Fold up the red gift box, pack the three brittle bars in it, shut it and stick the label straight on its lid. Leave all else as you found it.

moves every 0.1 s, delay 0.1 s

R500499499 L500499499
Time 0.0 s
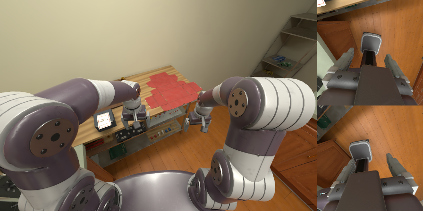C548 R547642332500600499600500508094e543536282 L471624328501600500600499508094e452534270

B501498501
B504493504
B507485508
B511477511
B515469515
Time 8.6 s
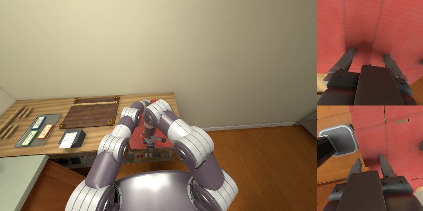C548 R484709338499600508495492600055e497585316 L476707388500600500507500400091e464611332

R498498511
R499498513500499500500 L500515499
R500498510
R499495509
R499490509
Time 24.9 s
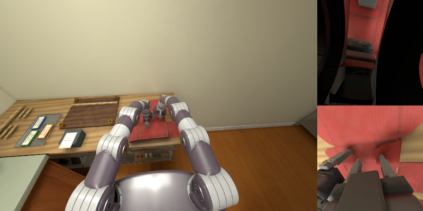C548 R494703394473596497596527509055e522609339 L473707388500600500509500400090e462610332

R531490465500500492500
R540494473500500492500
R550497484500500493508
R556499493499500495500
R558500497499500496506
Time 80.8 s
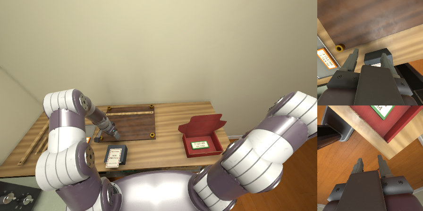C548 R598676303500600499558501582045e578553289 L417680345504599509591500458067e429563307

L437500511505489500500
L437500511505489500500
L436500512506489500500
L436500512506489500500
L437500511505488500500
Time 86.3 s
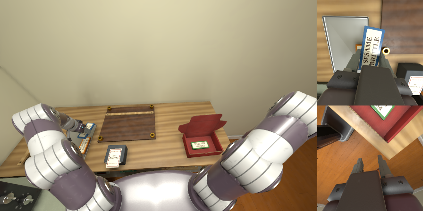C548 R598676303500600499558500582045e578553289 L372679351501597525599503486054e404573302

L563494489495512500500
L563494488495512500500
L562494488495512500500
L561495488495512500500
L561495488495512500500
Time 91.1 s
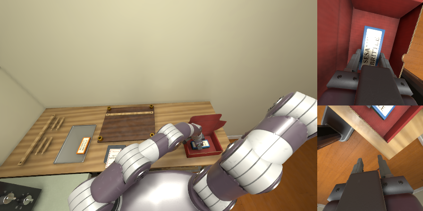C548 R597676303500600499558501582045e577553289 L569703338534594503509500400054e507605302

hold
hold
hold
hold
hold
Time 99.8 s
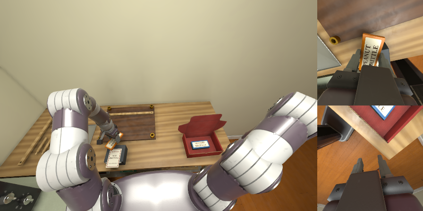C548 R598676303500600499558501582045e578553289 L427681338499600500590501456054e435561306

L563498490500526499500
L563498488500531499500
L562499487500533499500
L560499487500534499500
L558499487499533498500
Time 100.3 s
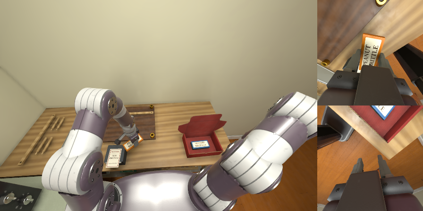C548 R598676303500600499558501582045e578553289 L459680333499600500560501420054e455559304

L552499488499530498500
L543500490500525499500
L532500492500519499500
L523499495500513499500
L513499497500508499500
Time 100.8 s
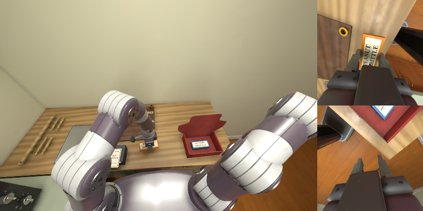C548 R598676303500600499558501582045e577553289 L484680328499600500516500401054e470560301

hold
hold
hold
hold
hold
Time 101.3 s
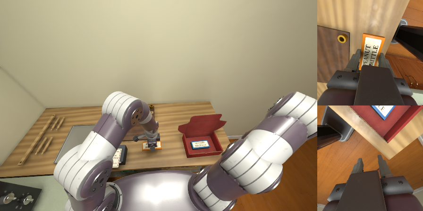C548 R598676303500600499558501582045e578553289 L487680327500600500509500400054e472561300

hold
L498499499
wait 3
B499498500
B498491500
L500499499 B496482500
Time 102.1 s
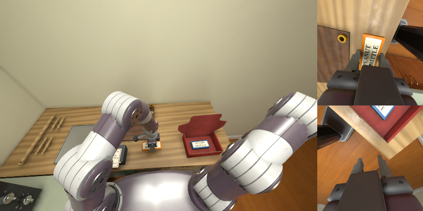C548 R598676303500600499558501582045e578553289 L487680327500600500509500400054e472560300

B494472501
B491463501
B489454501
B487448500
B487442501
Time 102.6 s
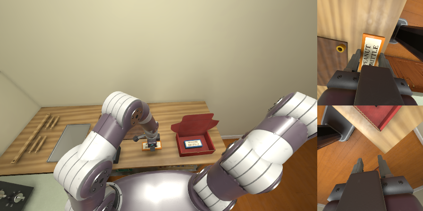C548 R598676303500600499558500582045e579553289 L488680327500600500509500400054e473560300

B486438501
B485436501
B484435501
B485435501
B485437501
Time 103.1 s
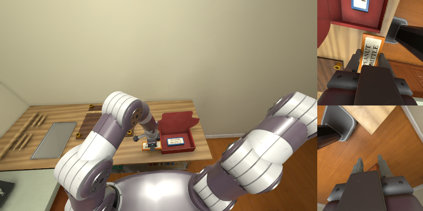C548 R598676303500600499558501582045e578553289 L487680327500600500509500400054e472561300

B486440501
B487445501
B489452501
B490460501
B492468500
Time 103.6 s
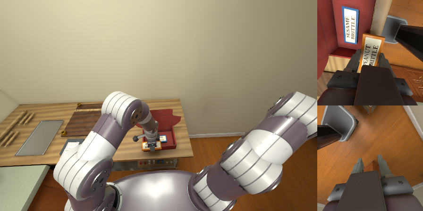C548 R597676303500600500558501582045e576553289 L486680327500600500509500400054e471560300

B495477500
B497487500
hold
hold
hold
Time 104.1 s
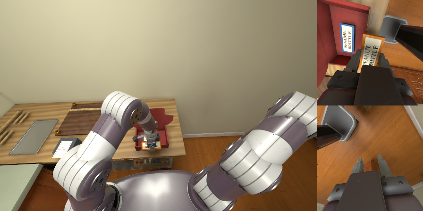C548 R597676303500600500558501582045e576553289 L486680327500600500509500400054e470560300

hold
hold
L500504512
L498509526
L496513538
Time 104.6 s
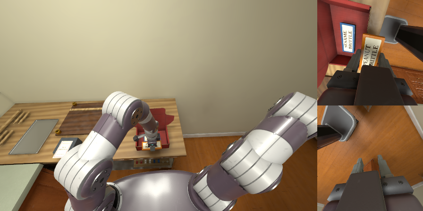C548 R598676303500600500558501582045e577553289 L487681329500600500509500400054e472561301

L496515543
L497520543
R497498500 L497524537
R487495508501497502500 L498527521
R475491518501494503500 L498527507
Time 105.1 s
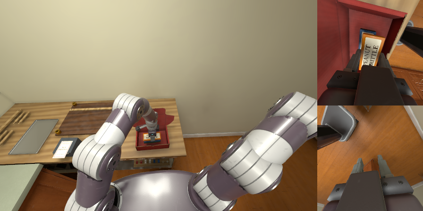C548 R597676303500600499558501582045e577553289 L486690349500600499509499400054e472575314

R463487528501491504500 L498522499
R455484534502489505500 L498514499
R452482537502488507500 L499506499
R452482537502489507500 L499501499500500500514
R452482537502489507500 L500498499
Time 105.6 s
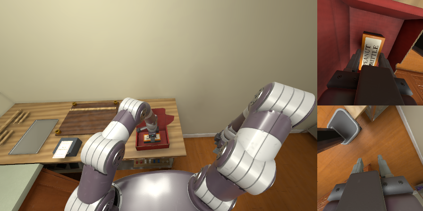C548 R580670318493600501544502590045e566549294 L486700352500600500509500400054e473583318

R451483537502488507500 L500494499
R451482537503488507500 L499485499
R451482537503489507500 L498475499
R452482537502489507500 L496461499500500499500
R452482537502488508500 L492451498500500498500
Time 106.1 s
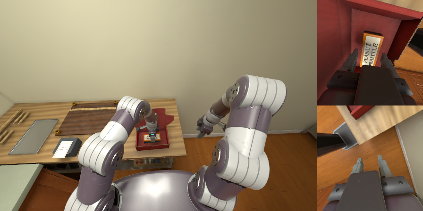C548 R556661338483599501525503597045e553547299 L486695351500600500509500400068e472579316

R452483537502488508500 L481449498500500496500
R452484537502489507500 L470452498500500494495
R453490537502489506500 L461457498500500492500
R456496537503489506500 L456460498500500491495
R463503532502491506500 L454462499500500490500
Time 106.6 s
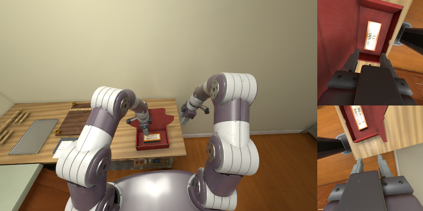C548 R533654358473596499504503600045e544550308 L475671351509600501509501400063e460560307

R472505526502493505500 L456463501500500490496
R481505519502495504500 L461471511500500490500
R487503512501497503500 L467480523500500490494
R494502506 L477492529500500492500
R498501502 L487501529501500494497
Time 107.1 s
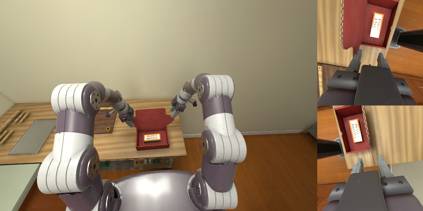C548 R520656371466594497492500600045e540558318 L454654356527596502509500400048e443554303

R500499500501500500500 L494504522501499496500
L497502514501499497500
L498501506
R500499498
hold
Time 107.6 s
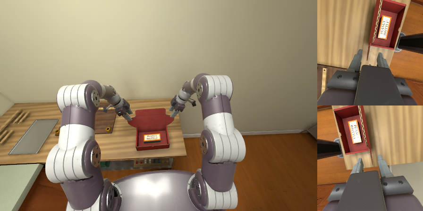C548 R520657371466594497492500600045e540558318 L450655366534594503509500400045e439560309

hold
hold
hold
L501499499
R500498498
L501499499
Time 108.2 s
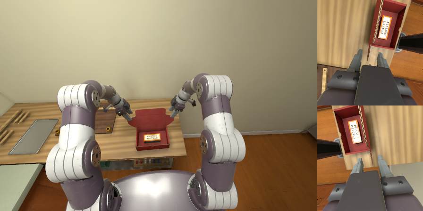C548 R520657371466594497492500600045e540558318 L450655367534594503509500400045e439560309

hold
hold
hold
R498512499 L503511499500501500500
R496525499500501500488 L505523499500501500488
R497528499 L504528500500501500500
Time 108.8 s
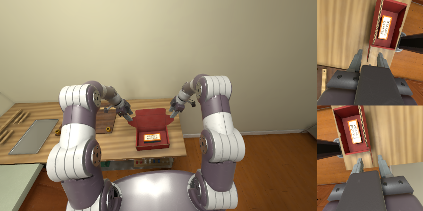C548 R519660371466594497492500600045e540559319 L451659367534594503508500400045e439561310

R499523499500500500480 L501523500500501500473
R500513498 L500512499
R500503498501500500500
hold
L500499498
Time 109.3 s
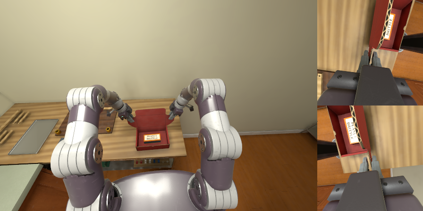C548 R519668371466594498493500600014e539564322 L452666367534594502507500400014e439566314

hold
L500500500
R500500499500500500494 L500499500500499500494
R500499498500506500500 L500499498500494500500
R500499497500514500500 L501499496500486500500
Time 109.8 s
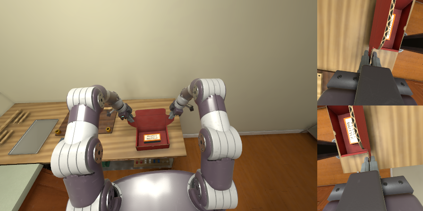C548 R519668371466594498493500600006e539564322 L452667367534594503509500400007e439566314

R500499494500524500500 L501499493500476500500
R500499491500532501500 L502499492501468500500
R498499490500537501500 L503499490501463500500
R497499489500539501500 L505498489500461500496
R495499489500540500500 L506498490500460500500
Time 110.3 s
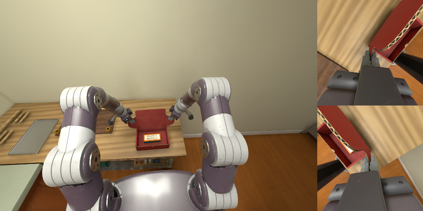C548 R518668368469594515544500590007e539559317 L453667364528594520556500417007e441561308

R494499489500540500500 L508498491500460500500
R492499491500538501500 L509498492500462500500
R493499493500530501500 L508499494500470500505
R496499497500516501500 L505499498500484500500
hold
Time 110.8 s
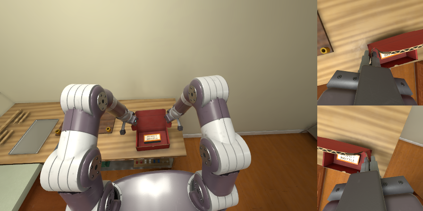C548 R515668364484594531588499547007e532554311 L456666361511594533594500466012e448555303

L502500500500500500497
L501500499500501500500
hold
hold
R500499499 L500499499500500500500
hold
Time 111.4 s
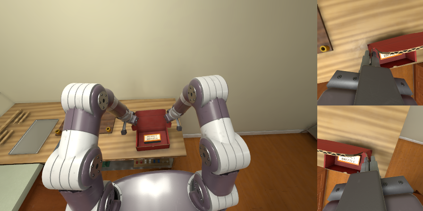C548 R515668364484594531589500546007e531554311 L456666361511594533595500468008e449554303

hold
L501499499
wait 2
R498500497500507500500 L502500499501493500500
R496500496500514500500 L504500498501487499500e507504493
R496500496499515500500 L505500497500486499500e506514480
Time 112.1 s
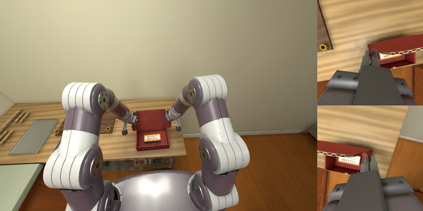C548 R515668364486594532591500541006e531553310 L457666360509594534596500474008e449554303

R496500497500514500500 L504500498500487500500
R495500498500513500500 L504500499500487500500
R496500499500512500500 L505500499500488500500
R496500498500512500500 L505500499500488500500
R497500498499512500500 L505500498500488500500
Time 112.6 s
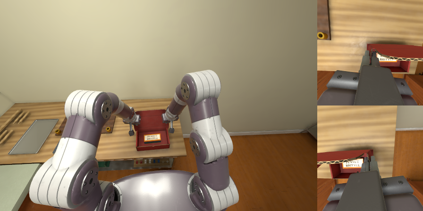C548 R513668363493594535598500518006e526551312 L458666360501594534600500496008e453556298

R495500498499517500500e489502500 L506500498500484500500
R492499500499526500500 L508500500500475500500
R491500497499530500500 L509501500500471500500
R491499498499525501500 L509500501500474500500
R495500499500513501500
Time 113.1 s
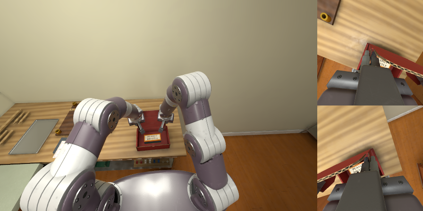C548 R510668363507594533598500479007e520552312 L461666360488594532594500534008e457561295

R499500499500497500500 L502500500500504500500
R502499500501481500506 L498500499500520500505
R506499500501468500500 L495500498500531499500
R508500499500465500509 L493500498500534499509
R508500500500470500500 L492500499500530500500e488485516
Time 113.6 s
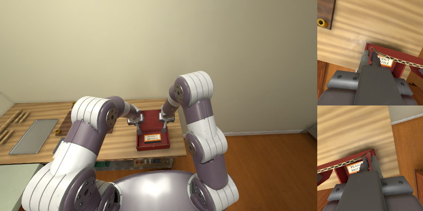C548 R511668363499594534600500503023e521552312 L461667360496594534599500512023e456560296

R508500500500475500500 L492499499500524501500e489491511
R507500499500478499506 L492500499500522501505e488502498
R511499497500474499500e506500504 L488499496500527500500e484511486
R518499493500467500505 L483499489500534500505e480515481
R527501489501464502500 L476501484501536498500
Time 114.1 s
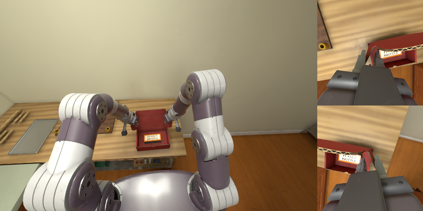C548 R516668362484594529587499549034e529551313 L455666358512594532594500465033e449558297

R535504486501467505504 L470504481501534495504
R534507495501467508500 L470507489502534492500
R527511507500464511500 L474511502502537489500
R517512516501464511500 L482513514503537489500
R506512519504466510500 L491512519505535490500e476531536
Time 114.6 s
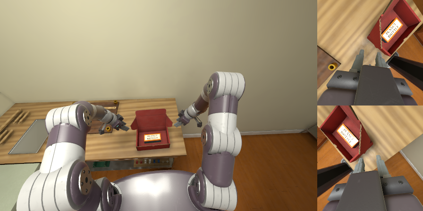C548 R530670362456589512540507591037e548556320 L441669356541589518553493416037e434568296

R497510518506469509505e508519516 L499510519507531492505e481519541
R491507516507474507500e503515511 L506508517508526494500e486507542
R489505513506481505500e499513509 L509506513507519495500e491501537
R492504506503490504500 L507503506504510497500e496501521
R497501502501497502500
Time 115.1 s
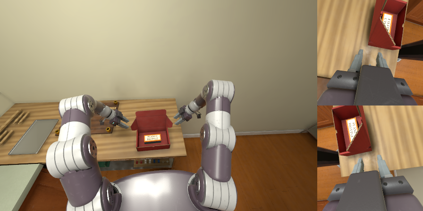C548 R528676369444583496494500600042e554571329 L443675364557582504509499400042e425578315

R500499499
hold
L500499499
hold
R499500500
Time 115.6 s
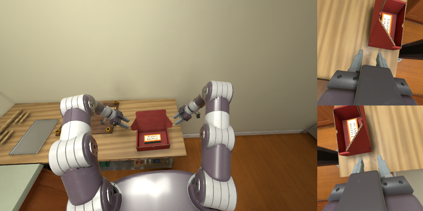C548 R528677370443582496493500600042e553573331 L443675364557582504508500400042e425578317

hold
hold
R486499495 L509499497
R472499491500499500500 L518499497
R465499489 L527499496501500501500
